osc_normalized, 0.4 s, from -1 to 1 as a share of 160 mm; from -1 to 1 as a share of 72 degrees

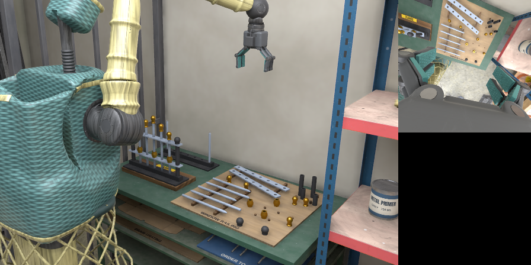R 604 -418 597, 0 0 -100, 0 -100 0, 112. Base. Camera -848 -1247 915, 75 57 -33, 60 -80 0

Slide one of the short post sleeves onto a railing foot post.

[0.010, 0.007, 0.002, 0.000, 0.000, 0.000, -1.00, 0.000, 0.000, -0.080]
